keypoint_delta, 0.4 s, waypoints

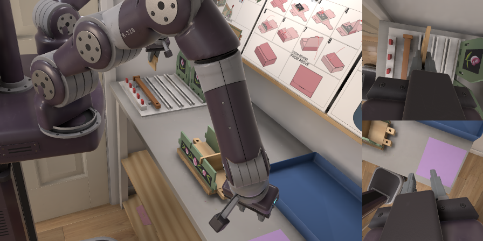R 190 550 538, 28 87 41, 82 0 -57, 34. L -84 590 1421, -20 87 46, 92 0 39, 10. Base. Camera 734, 4 53 85, 100 -7 0

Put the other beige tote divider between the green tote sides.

R500500499 L534498356541500497555500521 B500500500
